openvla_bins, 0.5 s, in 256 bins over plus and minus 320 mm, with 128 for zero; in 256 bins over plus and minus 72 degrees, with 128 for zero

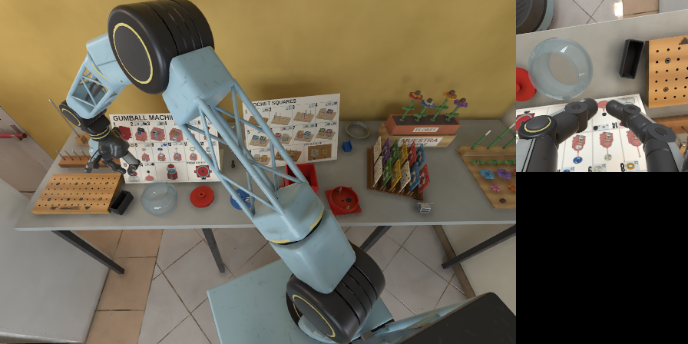R -480 -7 915, 0 61 80, -99 -13 10, 9, tips 0 -18 176, 30 124 157, 0 15 178, -30 124 157. Base. Camera 919, 0 -60 -80

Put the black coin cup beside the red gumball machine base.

105 141 134 127 135 136 18 128 128 128 128 128 128 128 128 128 128 128 128 128 128 128
